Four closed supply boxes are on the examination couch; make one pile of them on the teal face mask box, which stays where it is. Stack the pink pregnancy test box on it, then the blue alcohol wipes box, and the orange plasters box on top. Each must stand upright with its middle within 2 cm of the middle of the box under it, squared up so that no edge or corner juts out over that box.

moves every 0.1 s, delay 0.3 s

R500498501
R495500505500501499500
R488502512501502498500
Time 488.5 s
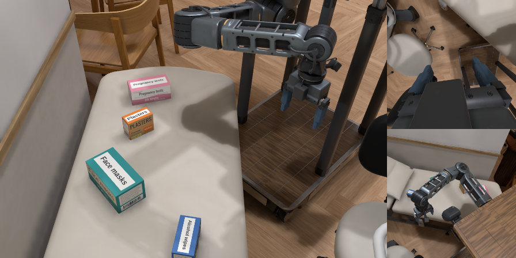C543 R576679462501600500431500573094e501635508

R477505521502503497500
R468507529502503497500
R462509533503504496500
R461510534503504496500e467518548
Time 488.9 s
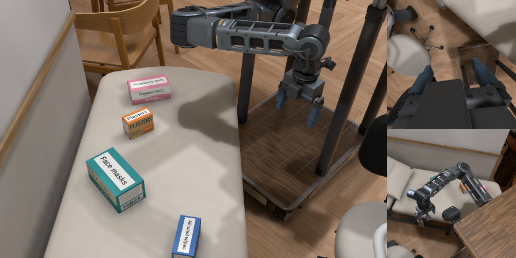C543 R572680465503600501433501574094e499637511

R461510534503504496500e470518551
R460510535503504496500e473520554
R461510534503504496500e477508559
R460510535503504496500e481499564
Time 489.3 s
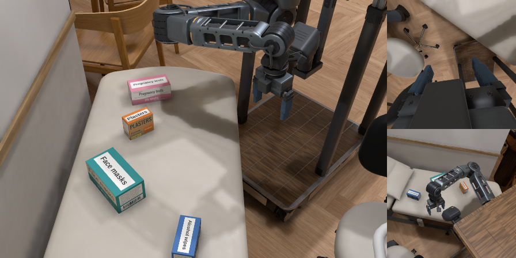C543 R556684479509600504437502578094e485644528

R461510535503503496500e486507561
R461510534503503496500e490517558
R460510534503504497500e494515558
R461510534503504497500e499499559
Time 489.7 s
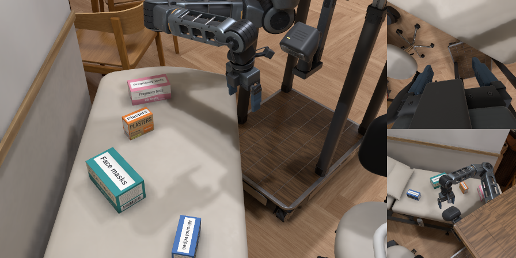C543 R539689495516599507442503582094e475648554

R461511535503504496500e503499558
R461510534503504496500e505505555
R461510533503503497500e508495551
R461510534503503497500e511493546
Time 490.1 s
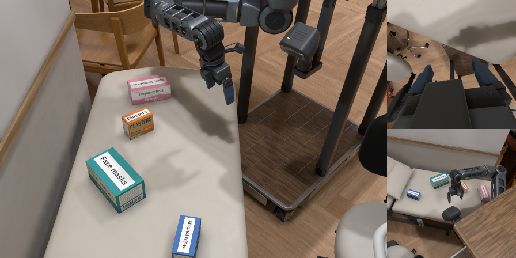C543 R522695510522597510447504585094e473653581

R461511533503504497500e511500542
R461510533503504497500e512493537
R461510533503504497500e512492532
R461512534503504496500e512497529
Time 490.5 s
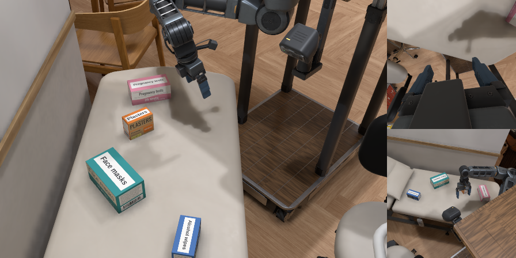C543 R505700525529595512452503588094e477652603

R462510534502503496500e512489525
R462511533503503497500e510490520
R461511533503504497500e507496513
R461512533503504497500e506491510
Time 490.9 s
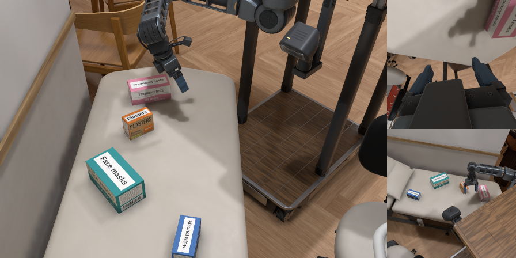C543 R489705540536592513457503590094e483651618

R462512533503504497500e504492506
R461512533503504497500e501501502
R462513532503504496500e499500498
R464514531503504496500e496496492
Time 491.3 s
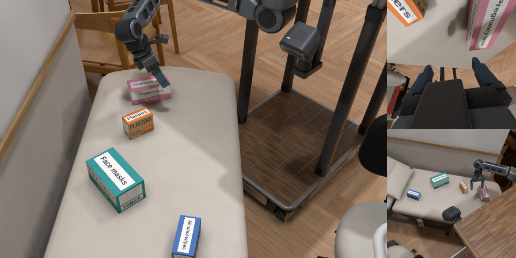C543 R472711555542590514463502593094e486647625

R470513526503503497500e495501491
R478512518502502498500
R488509510502501499500
R496503504501501500500
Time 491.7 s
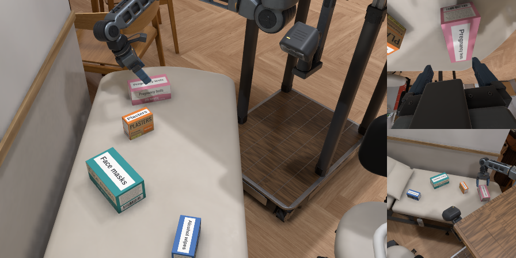C543 R456718569549586515469501595094e486646624

R500499500
hold
hold
hold
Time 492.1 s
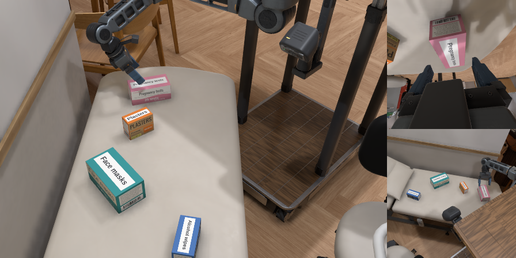C543 R451721573551585515471500596094e485649622

hold
R502496499
hold
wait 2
R499508501500499500500
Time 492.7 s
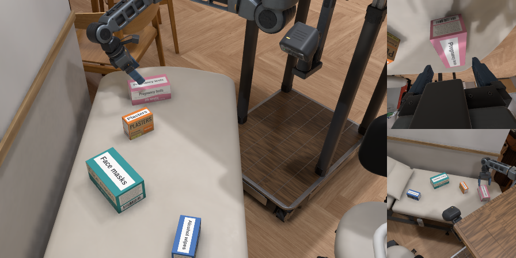C543 R451720573551585515471500596094e485649623

R499518501
R504526502500499500500
R510529504e501513503
R512527504e502512505
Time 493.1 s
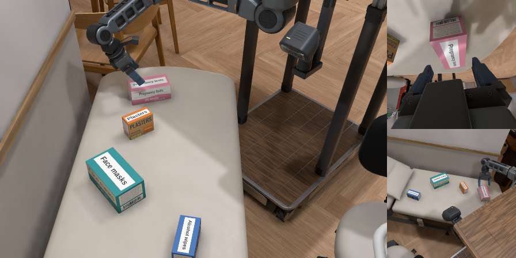C543 R451723573551585516470500595094e485650622

R510522503
R507515502
R505510501
R502503501
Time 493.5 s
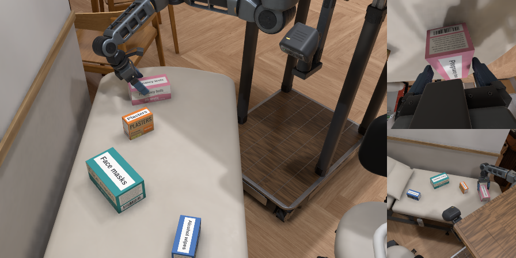C543 R454735574551585516469500595094e485656623

hold
hold
R501498500500500500497
hold
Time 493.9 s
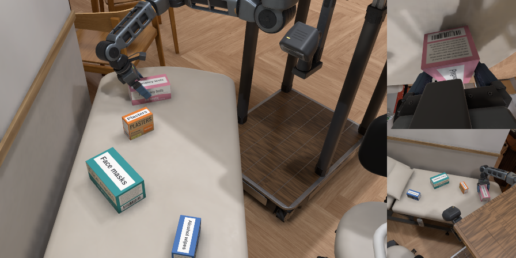C543 R456740575551585516469500595094e486659624

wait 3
R501499500500500501497
hold
R501498500500500500497
hold
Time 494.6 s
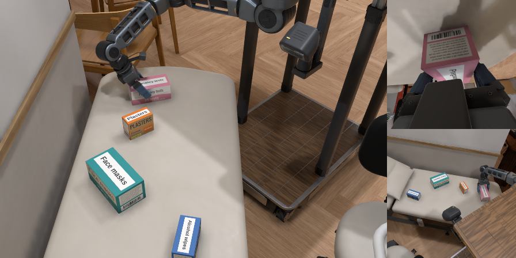C543 R456740575550585516470500595088e486659624

R501498500500500500497
hold
R501499500500500500497
hold
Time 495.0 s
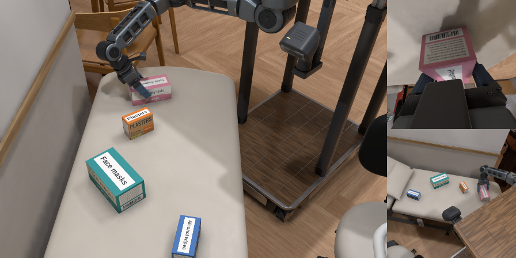C543 R456740575550585516469500595084e486659625

R501499500500500500497
R501497500
R501487500500500500497
R501474497500499500500
R500463488500493500500e495476490
R499458478501487500500
R499460468501482500500e487471468
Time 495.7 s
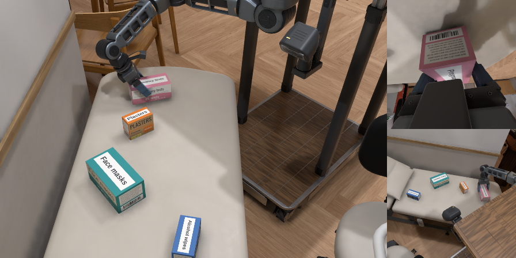C543 R456737574550585516469500595083e486659625

R499468464500481500500e487469462
R499475460500481500500e487477458
R498480459500481500500e489486459
R498483457500481499500e491481453
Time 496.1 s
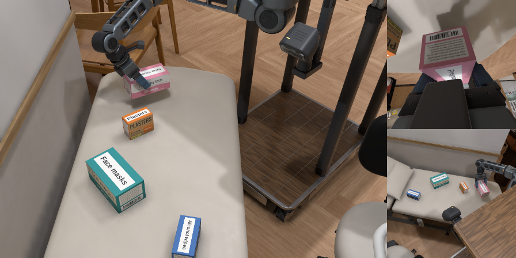C543 R455721564545585527450499587083e482648617

R498485457500481500500e492484451
R498487457501480500500e494492453
R498488458500481500500e496496457
R498489456500481500500
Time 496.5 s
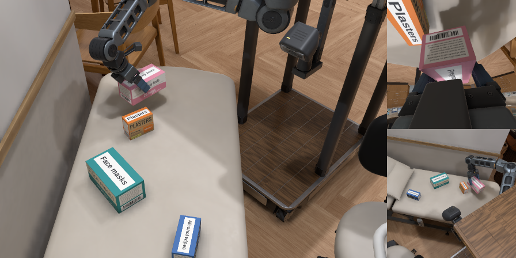C543 R454713546536585538428500569083e477638599

R498491456500481500500
R498493456500481500500e502499455
R498493455500480500500e506492451
R497493455500481501500e509491453
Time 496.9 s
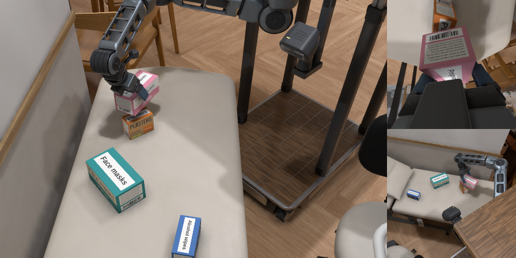C543 R452709527524585548411500545083e475636579

R497494455500481501500e509498453
R497495455500481500500
R498496455500480500500
R498497457500481501500
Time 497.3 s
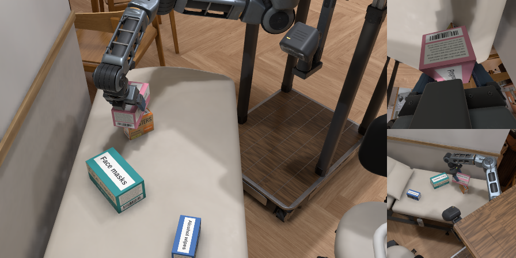C543 R450707507509585552402500518083e477634559

R498498456500481501500
R497499456500480500500e516507460
R497500456500480500500e518507461
R497500458500481501500e518509464
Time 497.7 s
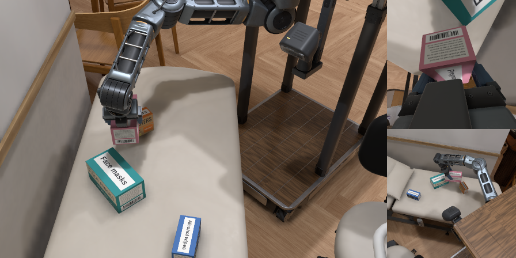C543 R448706488494585553401500488083e481637541

R497502459500481501500e518512466
R497503460500480501500e518512469
R498505464500481500500e518510473
R498506474500486500500
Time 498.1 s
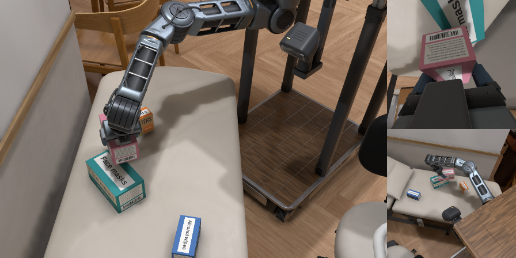C543 R446707469479585549408500460083e488640525

R498505484500490501500
R499503494500495501500
hold
hold
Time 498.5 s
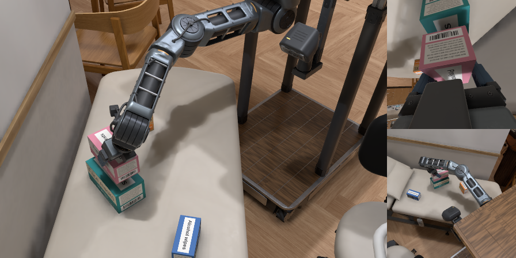C543 R445710455468584543421500439083e495644513

hold
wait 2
R499497502
R499497503
hold
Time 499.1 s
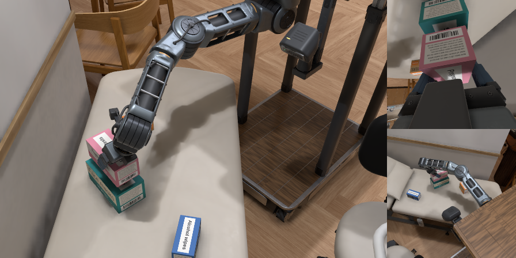C543 R445711454466584542422500437083e496645512

hold
R499502500
R498506500499499500500
R499508500
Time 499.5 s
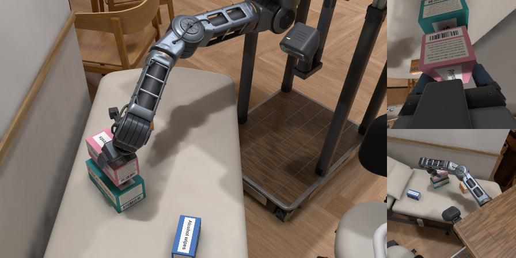C543 R444711454466584542422500437083e496645512

R499508501500500500500
R500508500
R500507500
R501505500
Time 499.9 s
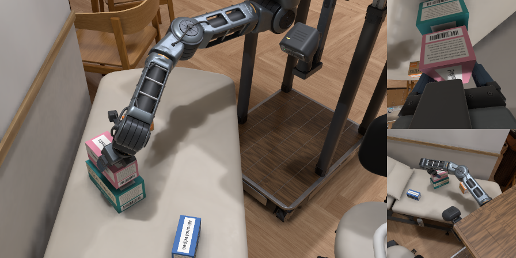C543 R444714454466585541423499436083e495647513

R501503501
hold
hold
hold
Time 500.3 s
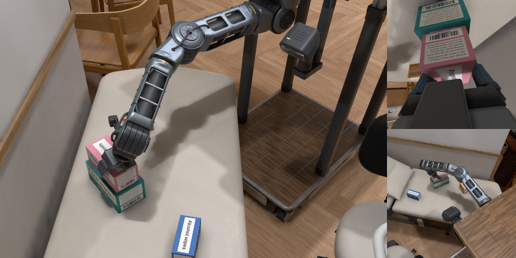C543 R444718454466585541423500437083e496650512

hold
hold
R501497500
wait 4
R501499500
R501500500
R500500501
R500497501
R500497501
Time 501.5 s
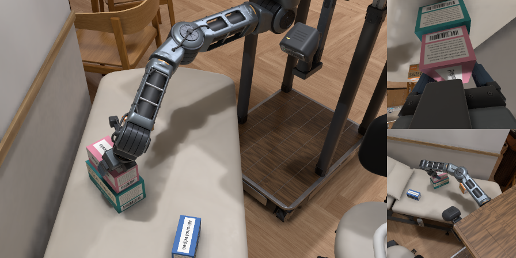C543 R444719454466585541423500437083e496650512

hold
hold
hold
hold
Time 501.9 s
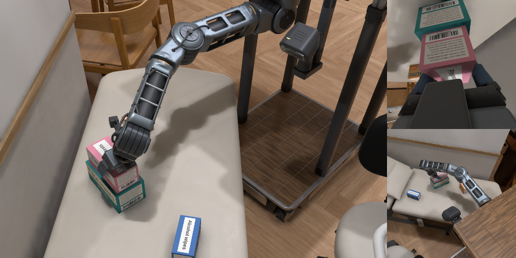C543 R444719454466585541423500436083e496650512

R501498501500500500511
hold
hold
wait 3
R500492501
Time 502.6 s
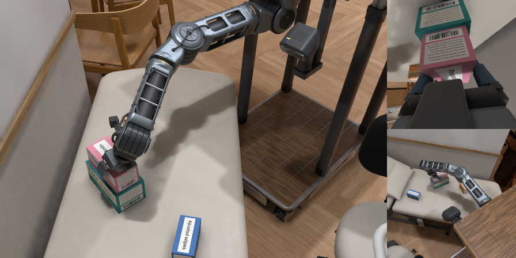C543 R444719454466585541423500436093e496650512

R500481501
R502470499499501500500
R506464497498502499500
R513467491495506499500
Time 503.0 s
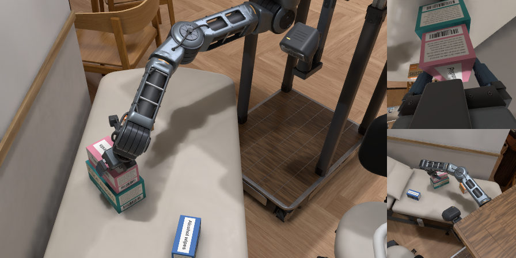C543 R444717454466585541423500437094e496650512

R523476483491510498500
R531488476488513496500e509493490
R535497473487514496500
R536503472487514496500
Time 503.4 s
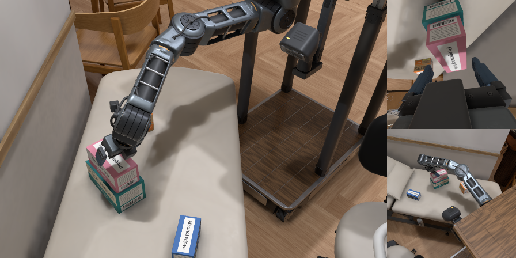C543 R448704451469587538419497442094e496643512

R536507472487514496500
R536509471487514496500
R537510470487514496500e505506494
R537512470487514496500e505505493
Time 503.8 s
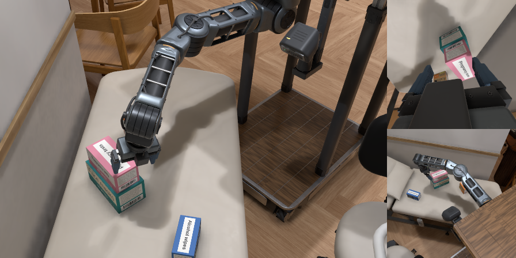C543 R462703438481595526408492461094e499642509

R536513470487514496500e504508495
R535515471487514496500e503509495
R534516471487514496500
R534517472487513496500
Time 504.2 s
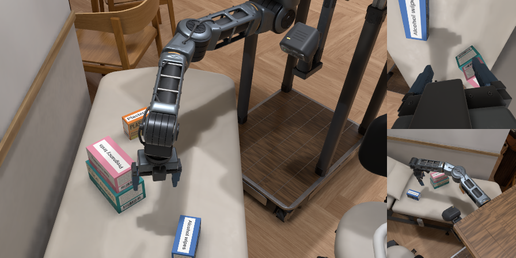C543 R477709424490599510402492483094e501644506

R532519473487513496500
R526518477488512497500
R518516485491509498500
R510510492495505499500
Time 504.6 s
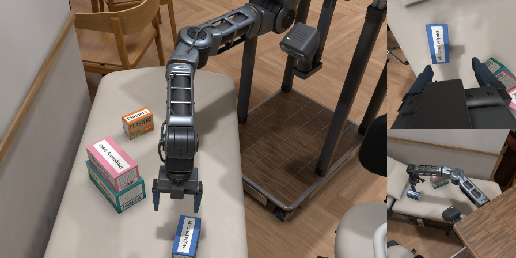C543 R492717411495600493400496505094e502649504

R504503498498502499500
Re500498500
hold
hold
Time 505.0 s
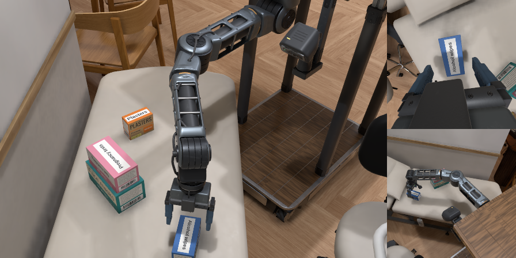C543 R499723405497599483402499517094e503654504

hold
R499507500499500500497
R497516499
R497524498500501500500
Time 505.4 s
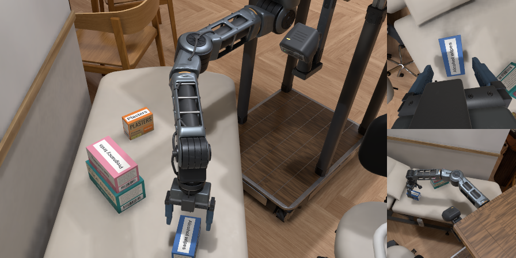C543 R498723405497599483402500517094e503653504

R498528498
R499530498e508516492
R499528497500500500497e510516492
R500522497
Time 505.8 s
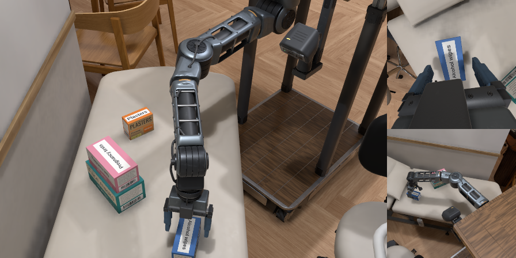C543 R497731404497598483402500518092e503658503

R500519499500500500497
R500512500
R501507499499500500496
R500502500
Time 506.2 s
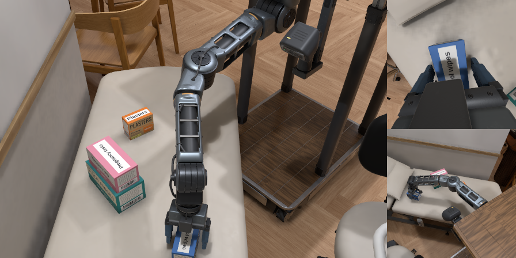C543 R497743403497599483402500518085e507665500

hold
R500498501
hold
R500498500500500501497
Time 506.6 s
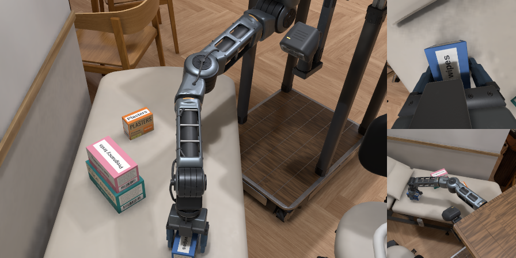C543 R497747403497598483402500518081e508668500

R500498501
R501498501500500500497
hold
R501498500500500500497
R500498501
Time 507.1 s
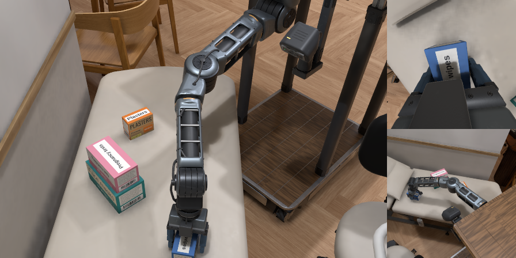C543 R497747403496598483402499518078e508668500

R500498501500500500497
hold
R501498500500500500497
R500498501
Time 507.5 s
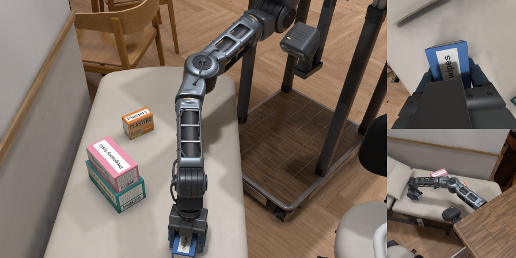C543 R497747403496598483402500518072e508668499

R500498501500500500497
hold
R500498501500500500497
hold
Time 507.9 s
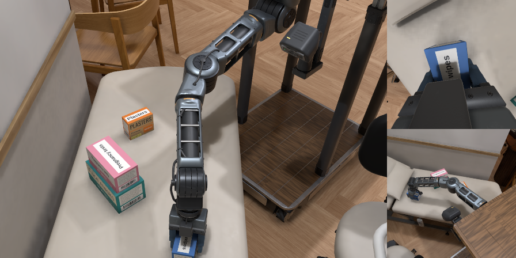C543 R497747403496598483402500518066e508668499

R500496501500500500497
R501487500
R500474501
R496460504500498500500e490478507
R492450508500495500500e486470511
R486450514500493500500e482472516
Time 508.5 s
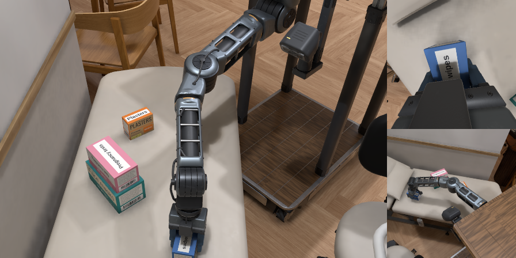C543 R497745403497599483402500518064e508667500

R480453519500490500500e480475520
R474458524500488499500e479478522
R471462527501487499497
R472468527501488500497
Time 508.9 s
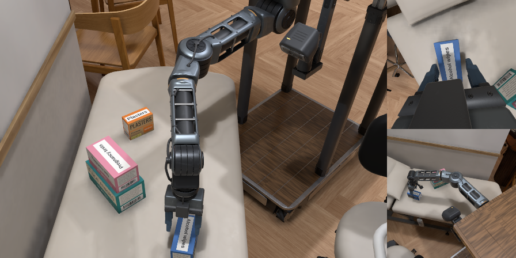C543 R493727406497598482401499512065e502656505

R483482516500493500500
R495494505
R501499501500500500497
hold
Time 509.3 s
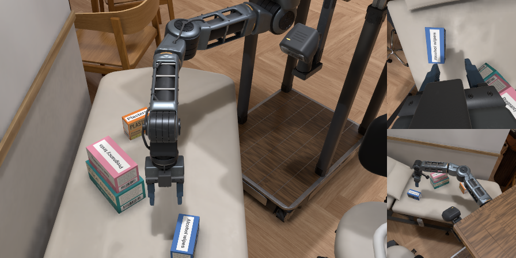C543 R482711417501598483400500494061e493648516

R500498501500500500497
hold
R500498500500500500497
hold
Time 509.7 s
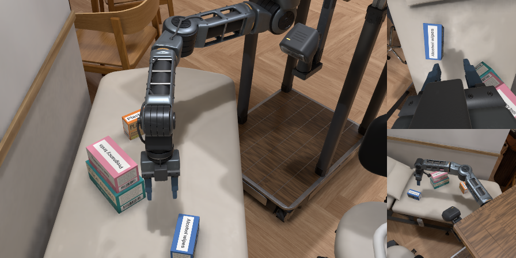C543 R481710418501598482400500492055e492647517

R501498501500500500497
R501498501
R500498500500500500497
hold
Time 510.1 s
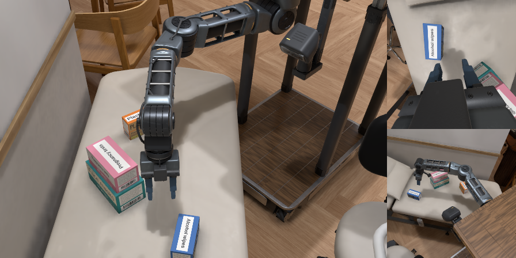C543 R480710418501598482400500492049e492648517

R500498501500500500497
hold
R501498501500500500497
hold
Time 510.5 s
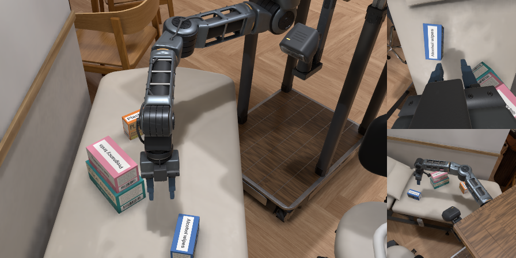C543 R481710418502598483400500492043e492648516

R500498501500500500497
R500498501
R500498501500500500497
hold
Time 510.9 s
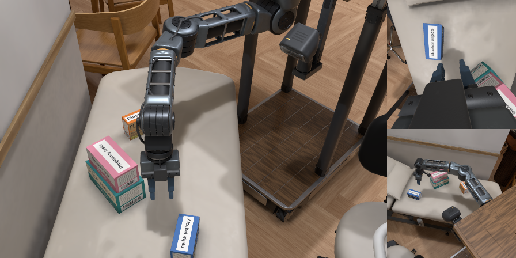C543 R481710418502598483400500492037e492648517

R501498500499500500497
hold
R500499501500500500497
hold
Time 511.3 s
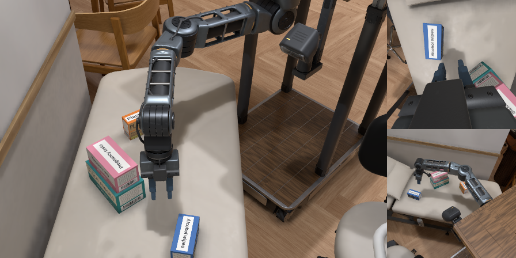C543 R480710418502598483400500492031e492648517

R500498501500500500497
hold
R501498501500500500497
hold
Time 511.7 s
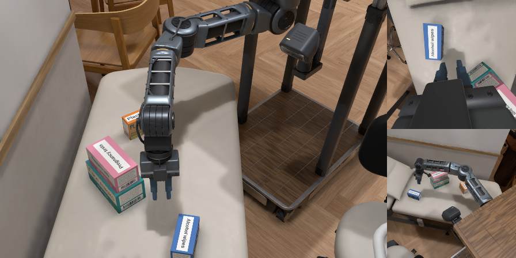C543 R480710418502598482400500492025e492648517

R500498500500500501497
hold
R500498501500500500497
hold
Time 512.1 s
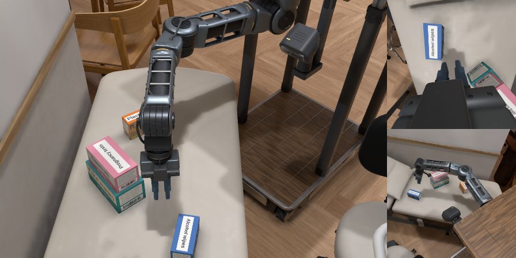C543 R481710418502598482400500492019e492648517

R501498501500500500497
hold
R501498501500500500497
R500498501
